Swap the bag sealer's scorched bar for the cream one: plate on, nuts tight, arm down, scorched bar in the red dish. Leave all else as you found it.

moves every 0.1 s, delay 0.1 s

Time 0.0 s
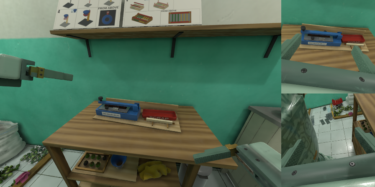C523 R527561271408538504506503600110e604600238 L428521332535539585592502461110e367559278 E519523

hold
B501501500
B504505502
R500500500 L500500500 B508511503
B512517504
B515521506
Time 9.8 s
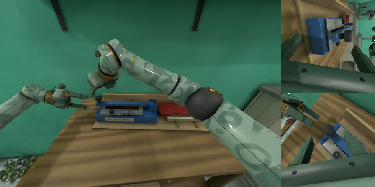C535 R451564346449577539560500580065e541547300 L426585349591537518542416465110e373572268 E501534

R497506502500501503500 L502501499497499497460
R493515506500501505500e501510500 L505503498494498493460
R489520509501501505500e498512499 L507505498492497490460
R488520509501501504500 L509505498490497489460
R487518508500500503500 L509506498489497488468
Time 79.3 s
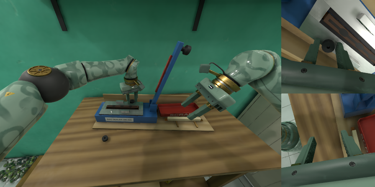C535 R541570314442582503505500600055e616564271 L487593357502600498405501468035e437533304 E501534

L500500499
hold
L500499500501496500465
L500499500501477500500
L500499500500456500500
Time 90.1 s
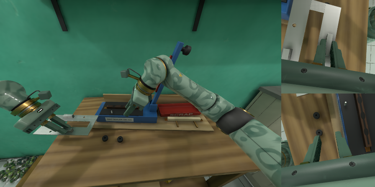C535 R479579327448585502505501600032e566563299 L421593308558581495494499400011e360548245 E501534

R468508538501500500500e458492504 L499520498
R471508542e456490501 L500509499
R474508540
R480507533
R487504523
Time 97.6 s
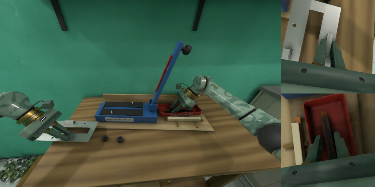C535 R547607353448585502496495600027e599570285 L421598308557582495494498400011e359549245 E501534

R500477499
R501471492499501500500
R502475478498503500500
R502485467497505500500
R503494461496506500500
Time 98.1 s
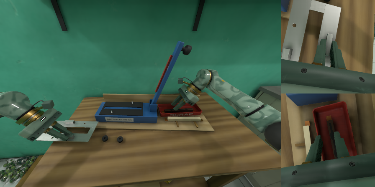C535 R547597349448586502498497600027e603566283 L421598308558582495494498400011e360549244 E501534

R502499467497505500500
R501500483
hold
hold
hold
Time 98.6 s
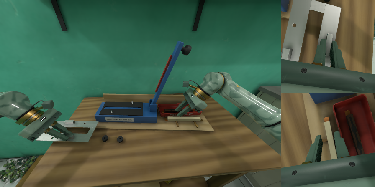C535 R547596337449586503505500600027e610568276 L421598308557582495494498400011e359549245 E501534

hold
R500509499
R500519500
R500522500
R500520500e497513497
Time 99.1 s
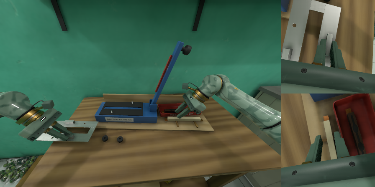C535 R547601337448586502505500600027e610571275 L421598308557582495494498400011e359549245 E501534

R500513499500500500500
hold
hold
hold
R500499500500500500473
hold
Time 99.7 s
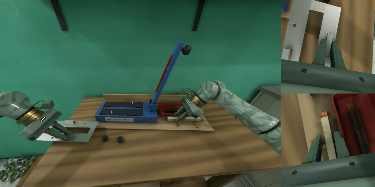C535 R547606337448586502505501600027e609574274 L421598308557582495494498400011e359549245 E501534

hold
hold
R500494499
R500484498
R500477488
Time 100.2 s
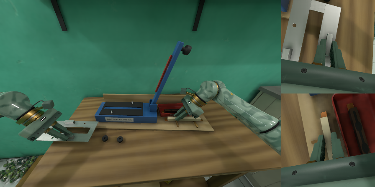C535 R547605337448586502505501600015e609573275 L421598308557582495494498400011e359549245 E501534

R500476470
R497476458
R490478454
R478481462499500500500
R463484476
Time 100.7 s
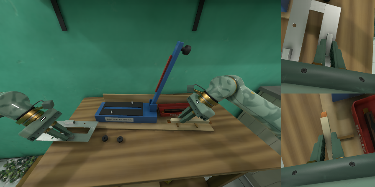C535 R545593322449586503505500600015e616570268 L421598308558582495494498400011e359549245 E501534

R452487489
R448490498500500501500
R448491502e462505531
R448491503
R448492503
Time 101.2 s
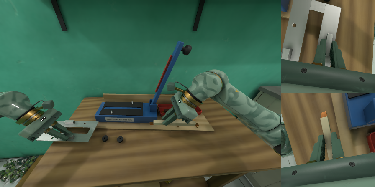C535 R520587317449586502505501600015e603571281 L421598308557582495494498400011e359549245 E501534

R447492503
R448492503
R448492504
R449493508e452494516
R451495514
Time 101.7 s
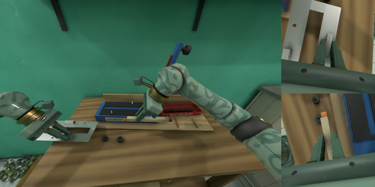C535 R492583319449586502505501600015e580568295 L421598308557582495494498400011e359549245 E501534

R455499523
R461502533
R468506540
R475508545
R482509544500501500500
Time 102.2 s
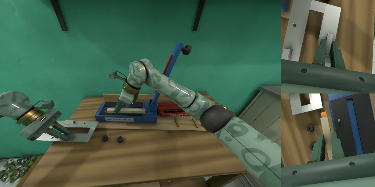C535 R469583334449586502505501600015e556562300 L421598308557582495494498400011e359549245 E501534

R487508537
R492505525
R497502512
hold
hold
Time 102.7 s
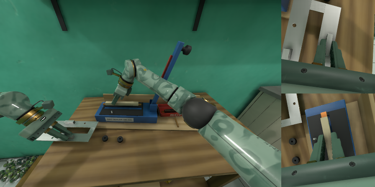C535 R463587350449586502506501600015e541555299 L421598308558582495494498400011e360549245 E501534

hold
hold
R501508499500500498500
R502516498500500495500
R501516499
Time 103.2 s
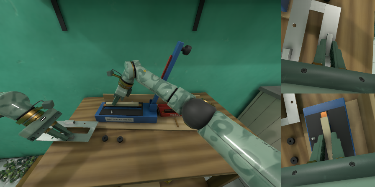C535 R463589350450587502506501600015e540556299 L421598308557582495494498400011e359549245 E501534

R500510499
R499505499
R497502500500500501500
R498502500500500502500
R500502499500500503500e504511499
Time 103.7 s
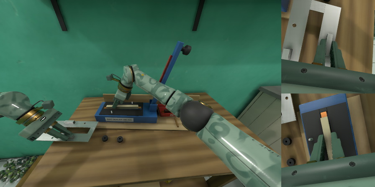C535 R462594350451587502506501600015e539558299 L421598308557582496494499400011e359549245 E501534

R501502499500500503500
hold
R501501499
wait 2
R500501500500500500525
hold
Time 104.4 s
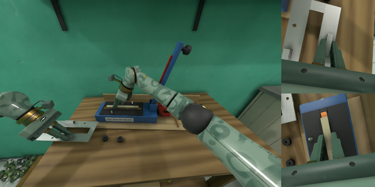C535 R463594350448586502506501600015e541561299 L421598308558582495494499400011e359549245 E501534

hold
R500500499
R501492498
R501479498
R504470489499501502500
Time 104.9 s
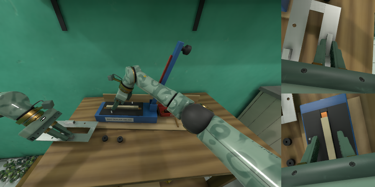C535 R463592350448586502506501600040e541561299 L421598308558582495494498400011e359549244 E501534

R509469473498501505500
R514473461497501507500
R516475455497501508500
R518476454496502508500
R521476454495502509500e531522494
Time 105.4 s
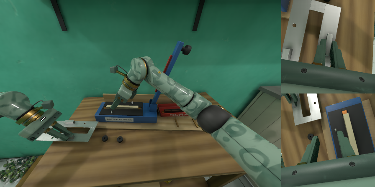C535 R468577333440580501508505600040e555563300 L421598308558582495494498400011e359549244 E501534

R526476460495501511500
R534475469495501512500
R541475479494502513500 L500492500
R546476490494502513500 L500479500
R548476497494502514500e533518483 L505469503501499501500
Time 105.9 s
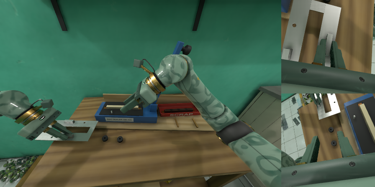C535 R485564316424565498510515598040e574574295 L421596308558582495494498400011e359549244 E501534

R549477500494502514500e529517482 L514466508
R549478501494502513500e528515481 L524472513500500501500
R549478501494503513500 L534485518
R550477501494503514500 L539494521e514497538
R549477501495502514500 L540497521e516497537
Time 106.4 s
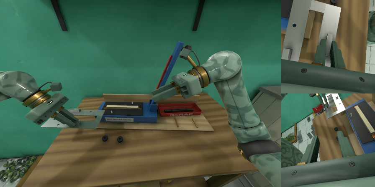C535 R514550316409541498510528595040e593584283 L435583315556583495495498400011e364547258 E501534

R549477502495502514500 L540497521e518498536
R550476503494502514500 L541498521e520499535
R546477506494502515500 L540498521e523499535
R541478511494503516500 L540498521e524499533
R534479518493504517500 L540498521e527499532
